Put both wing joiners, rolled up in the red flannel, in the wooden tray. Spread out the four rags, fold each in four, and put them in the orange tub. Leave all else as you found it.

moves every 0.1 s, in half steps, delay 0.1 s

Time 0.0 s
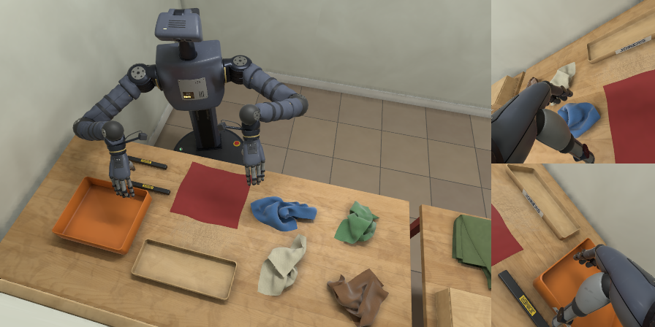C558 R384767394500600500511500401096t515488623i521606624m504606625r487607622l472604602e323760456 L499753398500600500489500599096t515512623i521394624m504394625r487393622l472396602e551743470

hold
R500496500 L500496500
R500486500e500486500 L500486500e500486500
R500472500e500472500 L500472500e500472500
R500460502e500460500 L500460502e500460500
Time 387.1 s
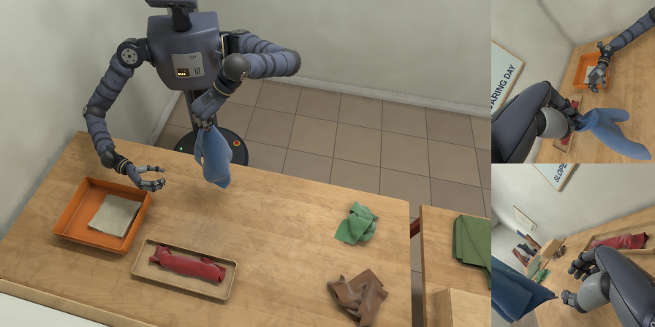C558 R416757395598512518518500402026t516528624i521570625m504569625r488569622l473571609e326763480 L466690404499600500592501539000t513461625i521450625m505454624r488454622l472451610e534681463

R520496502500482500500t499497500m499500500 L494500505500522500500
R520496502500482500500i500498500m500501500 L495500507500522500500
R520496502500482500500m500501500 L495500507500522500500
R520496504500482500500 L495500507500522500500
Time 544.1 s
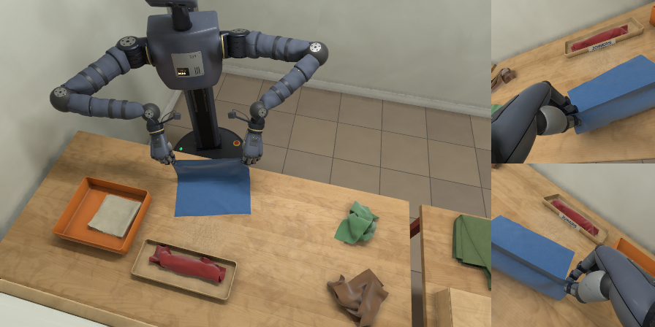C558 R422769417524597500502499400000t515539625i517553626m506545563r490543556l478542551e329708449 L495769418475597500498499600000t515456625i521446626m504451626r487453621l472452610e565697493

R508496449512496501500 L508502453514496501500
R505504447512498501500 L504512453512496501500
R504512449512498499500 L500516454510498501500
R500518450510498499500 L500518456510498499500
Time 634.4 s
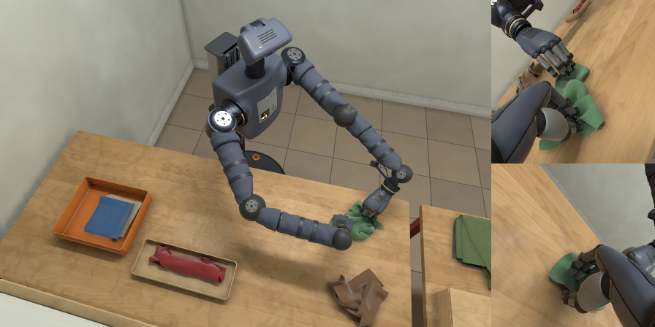C558 R587799352519598495523500597027t515526624i521568625m504568625r487569622l472571609e503747356 L618800374491599491574513566000t515465626i523450625m503451627r487453622l472451609e598741453

R500506500
hold
hold
hold
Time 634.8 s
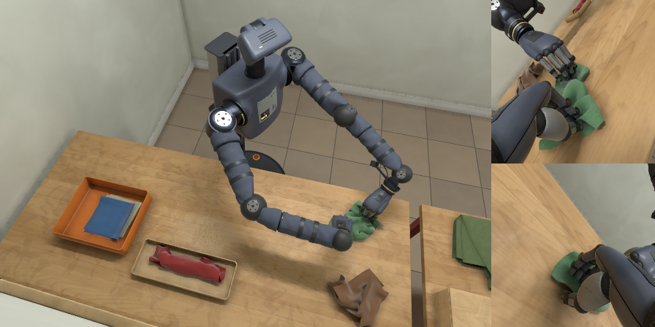C558 R587800352520598496522500598027t515526624i521568625m504568625r487569622l472571609e503748356 L618800374491599491574513566000t515465626i523450625m503451627r487453622l472451609e598741453

R500500500502498500500t500505500i500496500m500496500r500495500l501495500
R500500498504498500500
R500498498506500499500t500505500i500496500m500496500r500495500l500495500
Rt500504500i500496500m500496500r500495500l500495500
R500500502502498498500t500504500i500496500m500496500r500495500
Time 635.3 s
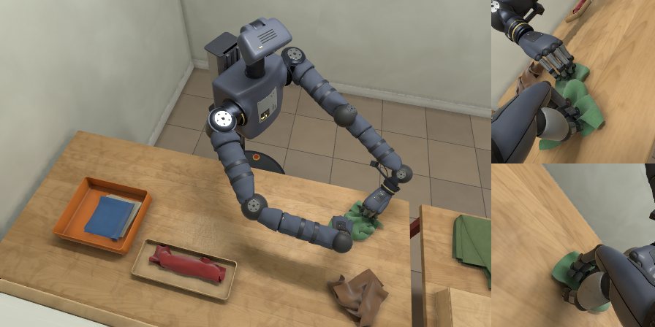C558 R587800352520598498521497598019t515530624i521564625m504564625r487564622l473566609e504748357 L618800374491599491574513566000t515465626i523450625m503451627r487453622l472451609e598741453

Rt500504500i500496500m500496500r500495500l500495500
Rt500505500i500496500m500496500r500495500l500495500
Rt500505500i500496500m500496500r500495500l500495500
Rt500505500i500496500m500496500r500495500l500495500
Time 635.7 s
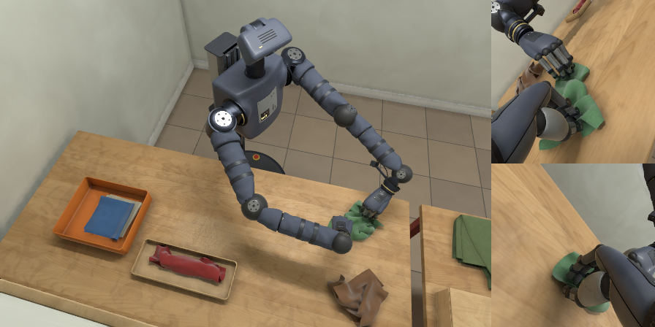C558 R587800352521598499520496598009t515535625i521559625m504559625r487558622l472560609e504748357 L618800374491599491574513566000t515465626i523450625m503451627r487453622l472451609e598741453

Rt500505500i500495500m500496500r500495500l500495500
Rt500505500i500495500m500496500r500494500l500495500
Rt500506500i500495500m500496500r500494500l500495500
Ri500494499m500496500l500495500
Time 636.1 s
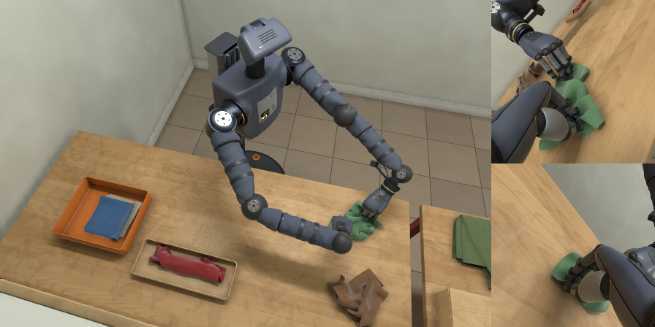C558 R587800352521598499520496598000t515540625i521555626m504554625r487551622l472554609e504748357 L618800374491599491574513566000t515465626i523450625m503451627r487453622l472451609e598741453

Rt500507499i500493498m500495500
Rt499503499i499497499m500495500
Rt500507498i499494498m500497499
Rt500515496i499490497m500496498
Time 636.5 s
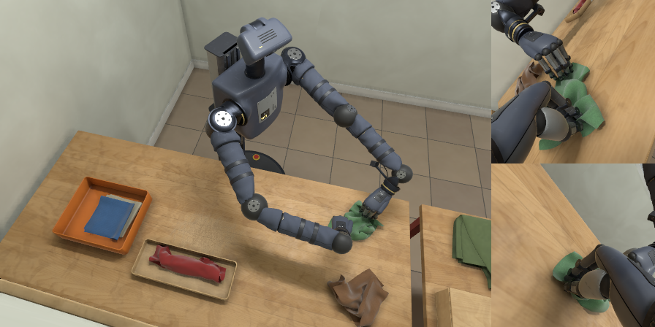C558 R587800352521598499520496598000t516540626i522554626m504551626r487547622l472549609e504748357 L618800374491599491574513566000t515465626i523450625m503451627r487453622l472451609e598741453

Rt501521493i499487496m500495497
hold
Rt501520493m501494497
Rt501520493
hold
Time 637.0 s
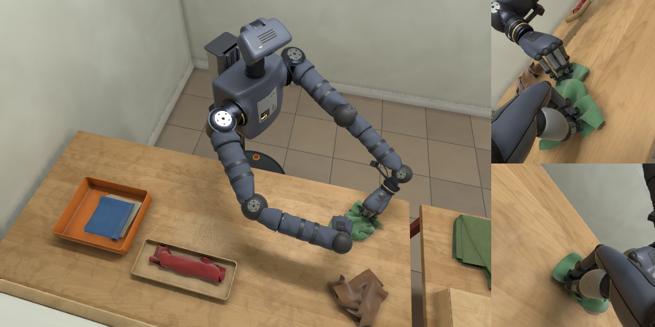C558 R587800352521598499520496598000t516542626i523553626m504550626r487547622l472549609e504748357 L618800374491599491574513566000t515465626i523450625m503451627r487453622l472451609e598741453

R500500500i497487495 Le507500507
R500492500500500502500t501521492 L500492500502500498500
R500484500498500504500 L500484504
R502474500499500506500t502521492 L498474504502500498500e533502533
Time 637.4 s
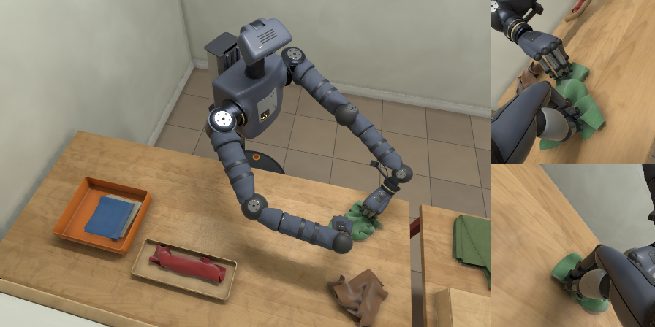C558 R587799352520598499520497598000t515542626i521553626m504550626r487547622l472549609e504748357 L618799374492599492575512566000t515465626i523450625m503451627r487453622l472451609e600741455

R502468502499500506500t502522492 L503468508504498498500e527496528
R500464502498498504500 L501464508504498498500
R496464502498498504500 L501464510504500496500
R496464502498498504500 L501464510
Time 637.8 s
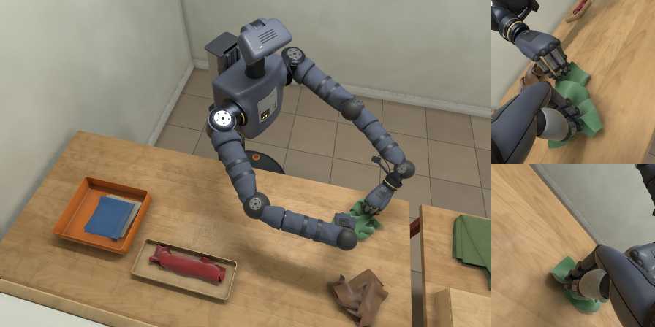C558 R587793352516599498520499598000t515542626i520553626m504550626r487547622l472549609e506745356 L618792376494600495574508566000t515465626i523450626m503451627r487453622l472451609e606740461

R498464504500498504500 L501464510502502498500
R498464504500498504500 L501464512502502498500
R496464504500498504500 L499464512502502498500
R494466503500496502500e500478496 L501466514504502498500
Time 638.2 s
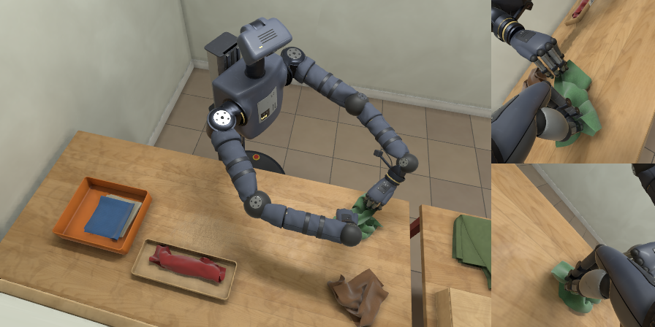C558 R586785353513599498518500598000t515542626i520553626m504550626r487547622l472549609e506741356 L619785378496600496575506566000t515465626i523450625m503451627r487453622l472451609e610736465

R496464502500496502500 L501466514504502498500
R494466505 L501466514502502498500
R497466506500498502500 L499466514502502498500
R496464504500496502500 L501466514502502498500
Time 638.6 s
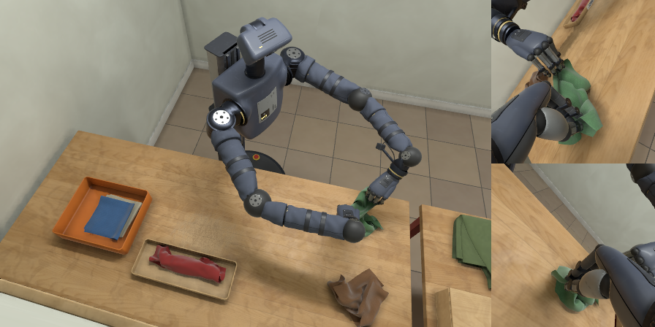C558 R585778354512599498516500599000t515542626i520553626m504550626r487547622l472549609e506737355 L619777381498600498576503565000t515465626i523450625m503451627r487453622l472451609e613733468

R496464504500496502500 L501464514502502498500e511474511
R494468505500498502500 L501468514502502498500
R494474505500498502500 L501472512502502498500
R496478500500498502500 L501480508
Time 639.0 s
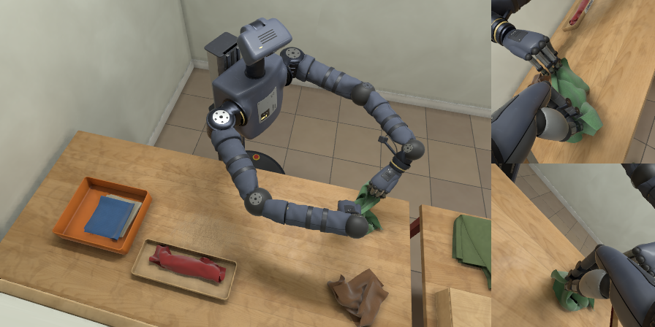C558 R584770355510599499514500599000t515542626i520553626m504550626r487547622l472549609e507734355 L619770384500600499577501564000t515465626i523450625m503451627r487452623l472451609e616728471

R498484500 L501486506502500500500
L500492504502500500500
hold
hold
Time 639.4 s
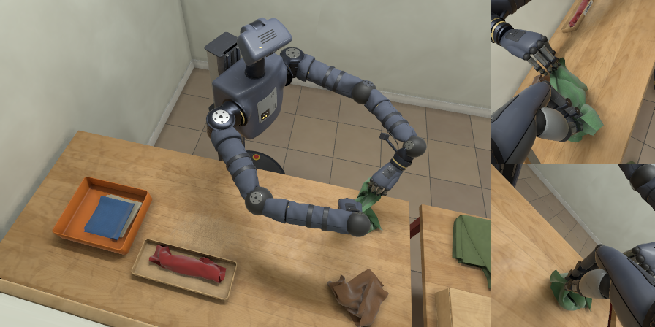C558 R584768355510600499513500599000t515542626i520553626m504551626r487547622l472549609e507732355 L619768385500600500578500563000t515465626i523450625m503451627r487451623l472451609e616727472

hold
hold
hold
hold
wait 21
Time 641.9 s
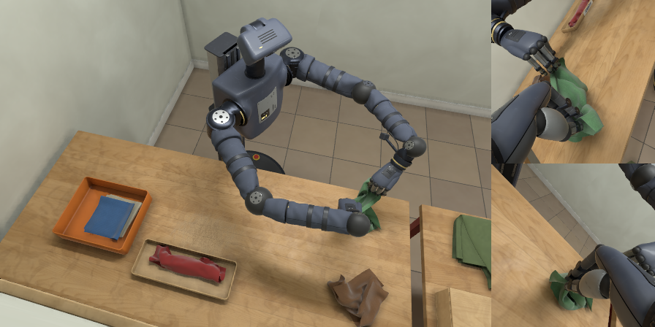C558 R584768355510600499513500599000t515542626i520553626m504551626r487547622l472549609e507732355 L619768385500600500578500563000t515465626i523450625m503451627r487451623l472451609e616727471

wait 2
R498488504 L500488504
R499476508500498502500 L501476510500502500500
R497464510500496502500 L499462514500504500500
R497456512500496502500e506476501 L500456518500504500500
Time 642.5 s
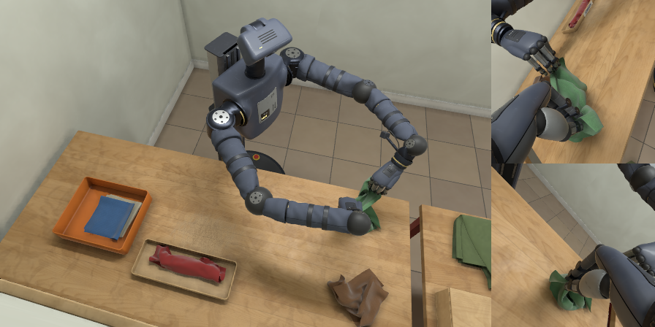C558 R584765355509600499512500599000t515542626i520553626m504551626r487547622l472549609e508731355 L619765386500600500578500562000t515465626i523450625m503451627r487451623l472451609e617726472

R497452512500496502500e506472501 L500450518500504500500
R497452514500494502500e508470501 L500450518500504500500
R497452514500494504500 L500450520500504500500
R497450512500496504500 L500448520500506500500
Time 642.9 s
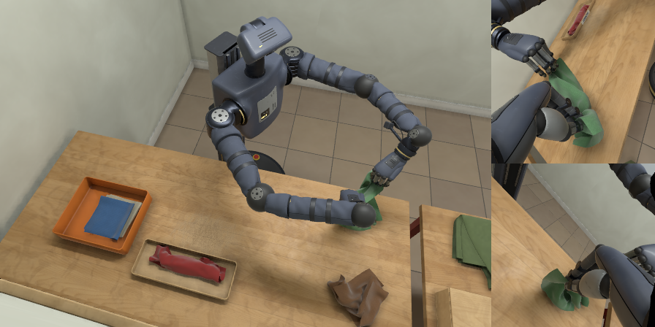C558 R583756358508600499509500600000t515542626i520553626m504551626r487547622l472549609e509726355 L619755390500600500580500560000t515465626i523450625m503451627r487450623l472451609e618721475

R497450512500496502500 L498448520r501505497
R497452514500494502500 L496448518500504500500
R497452516 L496450520500506500500e501470514
R497452516500496504500 L496452522500506500500
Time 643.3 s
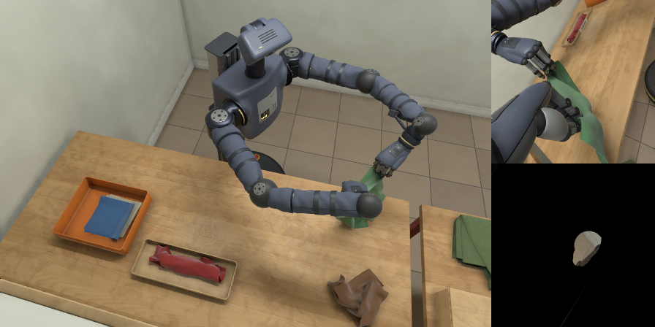C558 R582745361506600500505500600000t515542626i520553626m504551626r487547622l472549609e512721357 L619744394500600500582500557000t515465626i523450625m503451627r488454621l472451609e619716477

R495452516 L494452525500504500500
R495452516500496502500e507468507 L492452527500504500500
R495452516500496502500e503458508 L492454527502506500500
R493452517e503460508 L491454529502506500500
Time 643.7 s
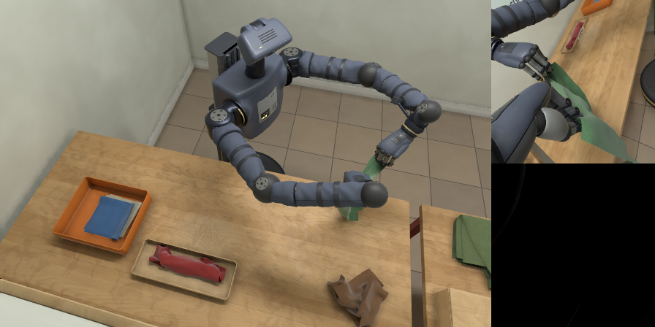C558 R582735364504600500502500600000t515542626i520553626m504551626r487547622l472549609e513715359 L617734399500600499584500554000t515465626i523450625m503451627r488455620l472451609e619711480

R493452517500498504500e503464512 L491454529500504500500
R493452517500498504500e507466511 L491456529500504500500
R495452516500498502500e503462512 L491454529500504500500
R493454517500498502500e501456512 L491456529500506500500
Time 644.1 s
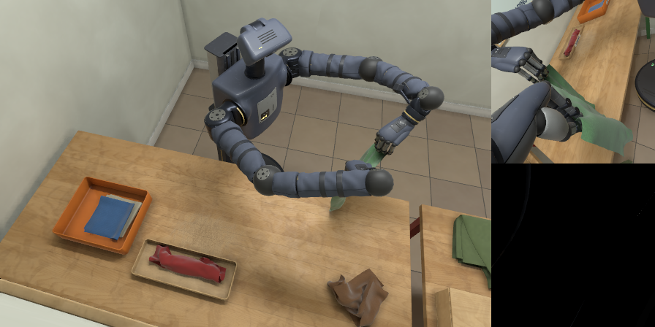C558 R580724368502600500500500600000t515542626i520553626m504551626r487547622l472549609e514707361 L615724405501600500586500551000t515465626i523450625m503450627r488455620l472451609e620706484

R493458515500498502500e499454514 L490460525
R495462512500498502500e499456516 L492464523502504500500
R497472508500498502500e499466514 L494474519
R497480506e499474510 L497480512500502502500
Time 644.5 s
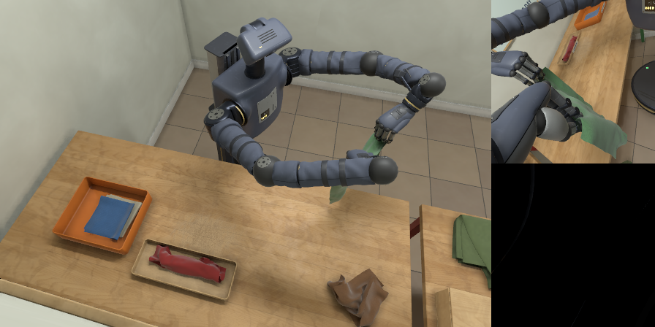C558 R579715371501600500499500600000t515543626i520553626m504551626r487548622l472549609e514697364 L613715410501600500588500547000t515465626i523451625m503450627r488455620l472451609e620702486

R498490502 L499490506
R498496500
hold
hold
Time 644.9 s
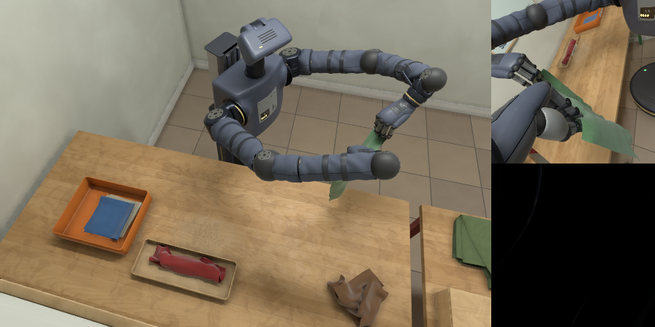C558 R579712372500600500498500600000t515543626i520553626m504552627r487548622l472549609e514694365 L613713412500600500589500547000t515465626i523451625m503450627r488455620l472451609e620701487

hold
hold
hold
hold
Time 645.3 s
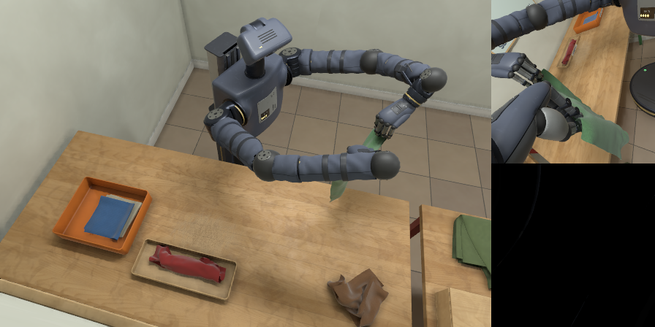C558 R579712372500600500498500600000t515543626i520553626m504552627r487548622l472549609e514694365 L613713412500600500589500547000t515465626i523451625m503450627r488455620l472451609e620701487

R498502502498500498500 L498502502500502496500
R496502504496498496500 L496502504499504494500
R493500507494498497500 L495502507497506492500
R493500509493498495500 L493504509495508492500
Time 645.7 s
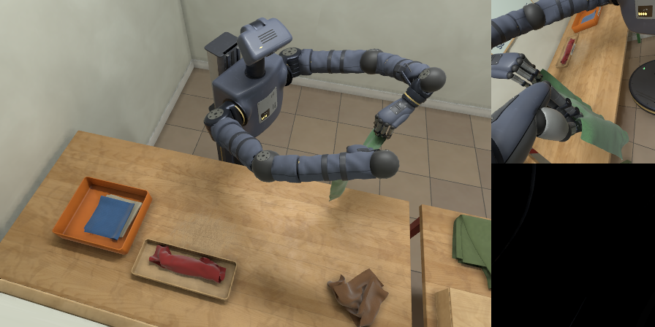C558 R579713373501600499497501600000t515543626i520553626m504552627r487548622l472549609e513694365 L612713412502600499589499545000t515465626i523451625m503450627r488455620l472451609e620701487

R493500509493498493500 L491504509495510492500
R491500509493496493500 L491504509495510490500
R491500509493496493500 L491504509495510490500
R491500511493498493500 L491506511495512490500
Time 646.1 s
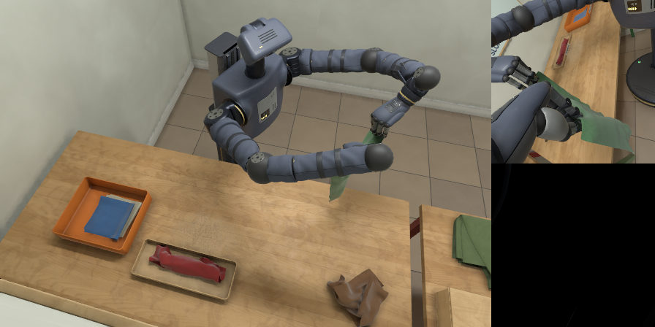C558 R577712374506600494495506600000t514543626i520553626m504552627r487547622l472549609e509693363 L611714414508600496592494539000t515465626i523451625m503450627r488455620l472451609e621702490

R491500511491498493500 L491506511497512490500
R491500511491496493500 L491504509497510490500
R493500511493496493500 L491504509495510490500
R493500511493498493500 L491504509495510490500
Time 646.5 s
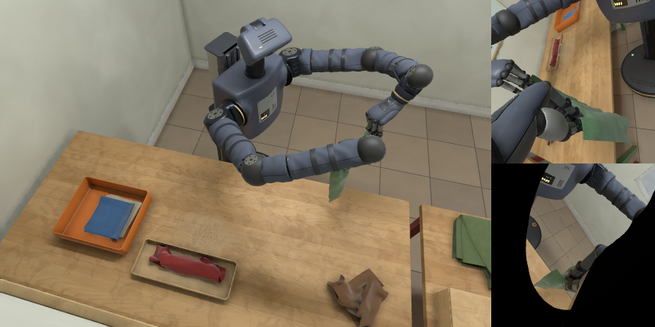C558 R576713377512599488493513599000t514543625i520553626m504552627r487547622l472549609e505693361 L609715416515599492594488532000t515465626i523451625m503450627r488455620l472451609e622702492

R491500511493498493500 L491504511495510490500
R491500511493496493500 L491504511495510490500
R491500511493496493500e480492496 L491504509495510490500
R493500509491498493500 L491504509495510490500
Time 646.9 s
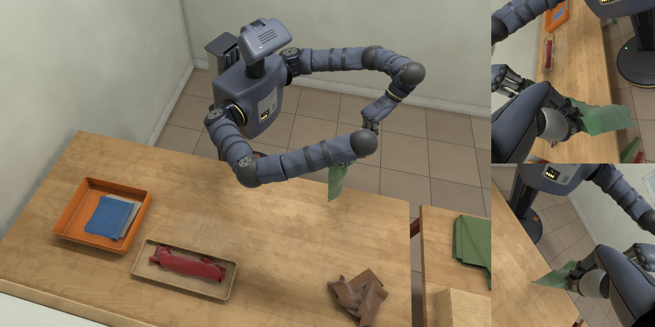C558 R574713379517597484492518598000t514543625i520553626m504552627r487547622l472549609e501692359 L608716418521597486595482525000t515465626i523451625m503450627r488455620l472451609e623703494

R491500509491498491500 L491504509495510490500
R491500511493496491500 L491504509497510492500
R491500511493496493500 L491506509497510492500
R493500511493496493500 L491506511495510490500
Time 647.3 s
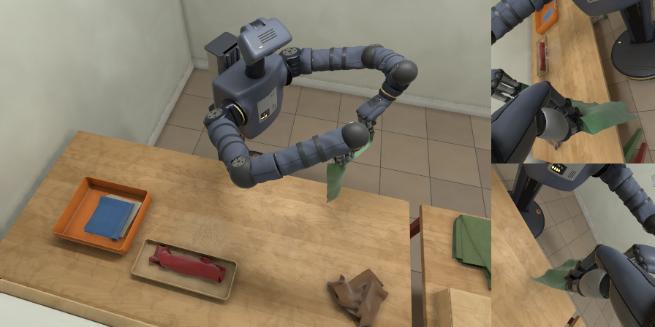C558 R572713380524595478491524597000t514543625i521553626m504552627r487547622l472549609e496691358 L606717419527595482595477518000t515465626i523451625m503450627r488455620l472451609e623703496

R493500511493496493500 L493504511495510490500
R491500511493498493500 L491504511495512490500e501494514
R491500511493498493500 L491504509495512490500
R491500509493496493500 L491504509495510490500
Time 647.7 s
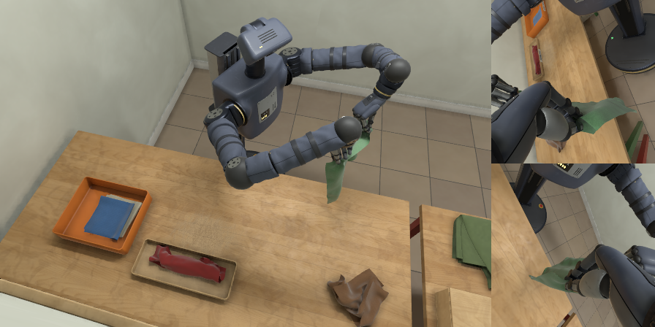C558 R571713383530592474490530595000t514543625i521553626m504552627r487547622l472549609e493691357 L604718421532592476595470512000t515465626i523450625m503450627r488455620l472451609e624703499

R493500509493496495500 L493504509497508492500
R495502508493498495500 L495504507497508492500
R497500506495498494500 L494504505497506494500
R496500504498498496500 L496502504498504496500
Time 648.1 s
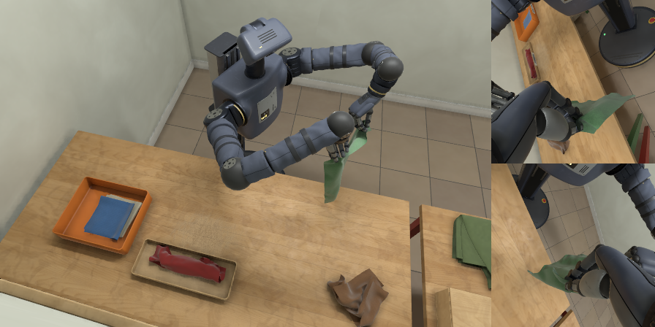C558 R570713384535589470490535593000t514543625i520553626m504552627r487547622l472549609e491691357 L603719423536589471593464506000t515465626i523450625m503450627r488455620l472451609e624703501

R496500502498500498500
hold
R500500500
L498500500
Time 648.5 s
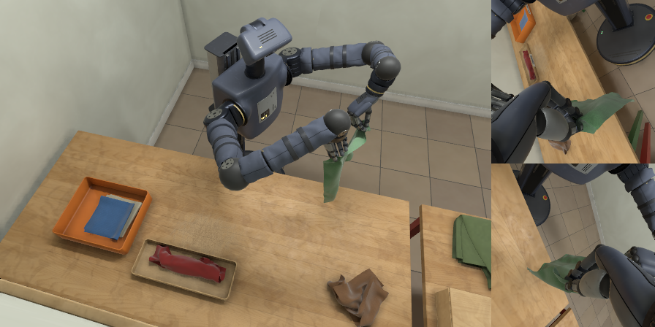C558 R569713385537588469490537592000t514543625i521553626m504552627r487547622l472549609e490691357 L602719423537588469593463505000t515465626i523450625m503450627r488455620l472451609e625703502

hold
hold
L500500500
hold
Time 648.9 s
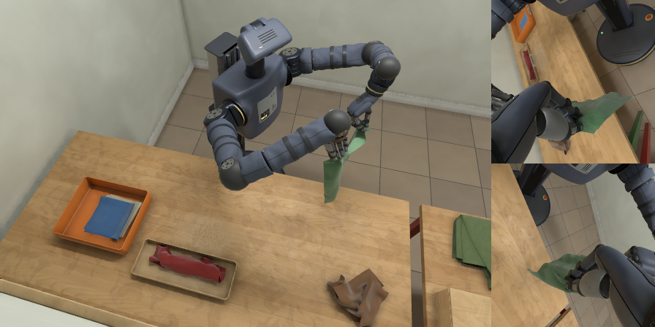C558 R569713385536588469490537592000t514543625i521553626m504552627r487547622l472549609e490691357 L602719423537588469593463505000t515465626i523450625m503450627r488455620l472451609e625703502

hold
hold
hold
hold
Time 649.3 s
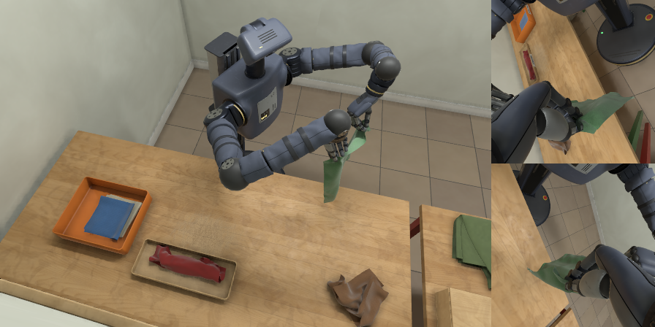C558 R569713385536588469490537592000t514543625i521553626m504552627r487547622l472549609e490691357 L602719423537588469593463505000t515465626i523450625m503450627r488455620l472451609e625703502

hold
hold
B499500500
B493500500
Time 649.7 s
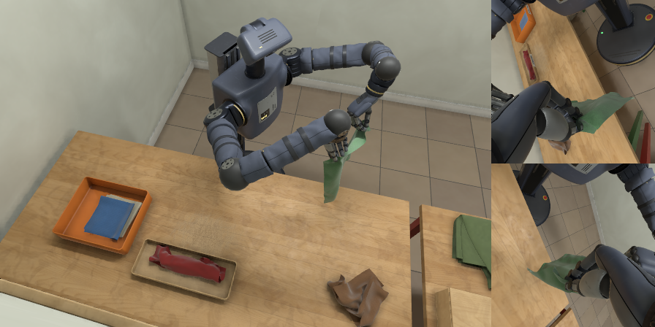C558 R569713385536588469490537592000t514543625i520553626m504552627r487547622l472549609e490691357 L602719423537588469593463505000t515465626i523450625m503450627r488455620l472451609e625703502

B483500500
B472500501
B462500501
B452500501
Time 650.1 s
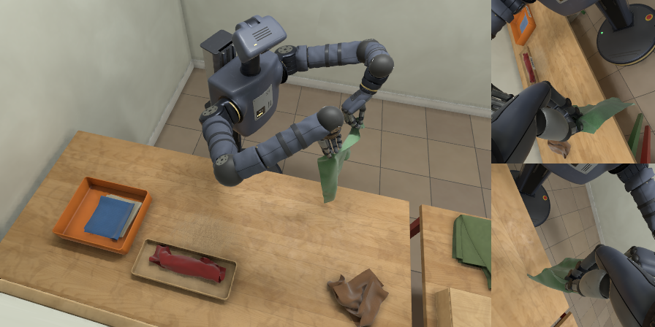C558 R563713390536588469490537592000t514543625i521553626m504552627r487547622l472549609e485691361 L596719428537588470593463505000t515465626i523450625m503450627r488455620l472451609e620703506

B444500501
B439500502
B435500502
B433500502
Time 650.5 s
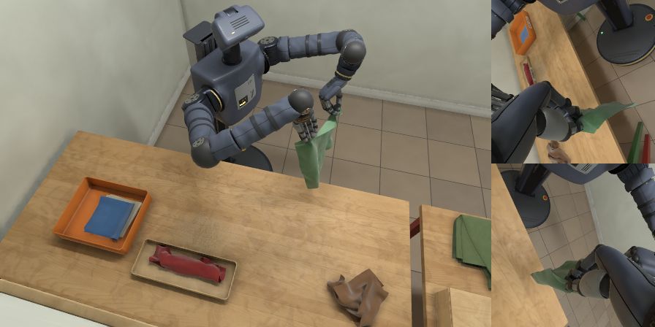C558 R545713406536588469490537592000t514543625i520553626m504552627r487547622l472549609e468691376 L577719445537588470593463505000t515465626i523450625m503450627r488455620l472451609e602703521

B434500502
B436500501
B440500501
B446500501
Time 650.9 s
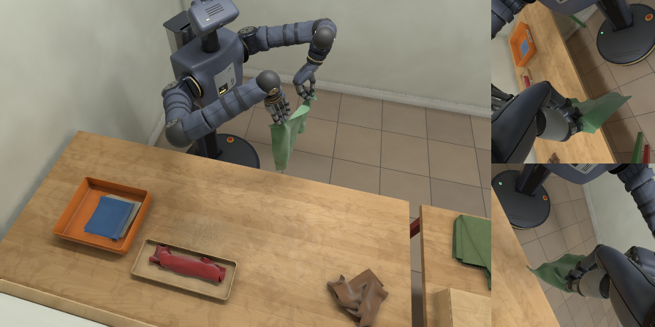C558 R523713425537588469489537592000t514543625i521553626m504552627r487547622l472549609e446691394 L556719464537588470593463506000t515465626i523450625m503450627r488455620l472451609e580703540

B455500501
B464500501
B474500501
B485500501
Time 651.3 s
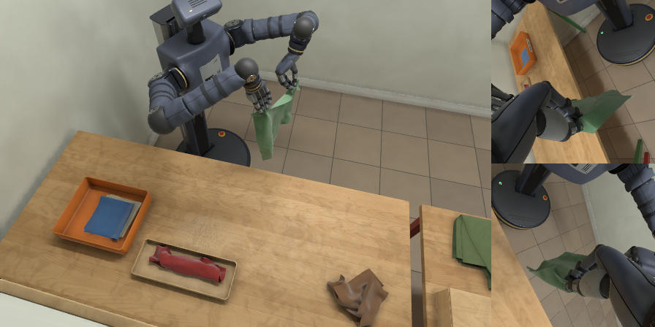C558 R509713437537588469489537592000t514543625i520553626m504552627r487547622l472549609e431691407 L541719476538588470592462506000t515465626i523450625m503450627r488455620l472451609e565703553

B496500498
B500500490
B501500478
R498500498 L498500498 B500500466
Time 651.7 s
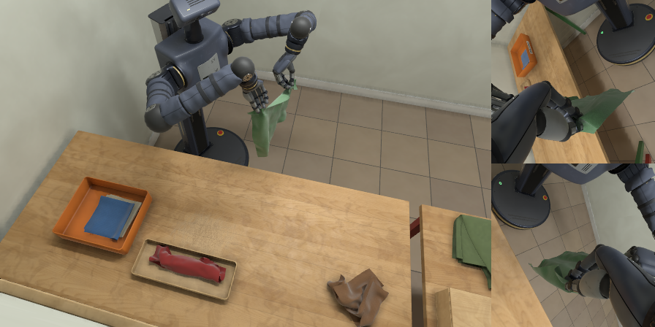C558 R507713437536588469491537592000t514543625i521553626m504552627r487547622l472549609e427691409 L540719475537588469593463505000t515465626i523450625m503450627r488455620l472451609e562703555

B500500455
R494498499 L494498499 B500500446
L498500498500502500500 B500500438
Rm501492496 B500500431
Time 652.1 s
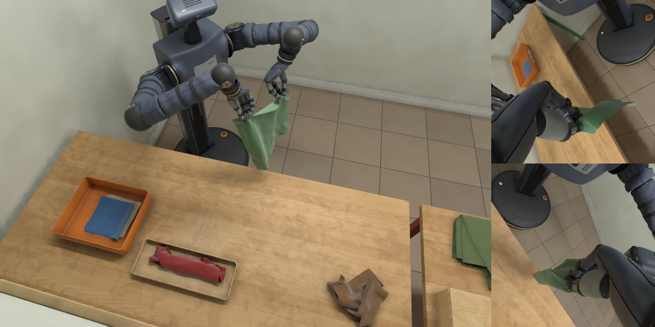C558 R491713428531588464504537593000t514543625i521553627m504552627r487547622l472549609e411691411 L529719461532588464592463491000t515465626i523450625m503450627r488455620l472451609e563703538

B500500426
L496498500 B500500423
B500500421
B500500421
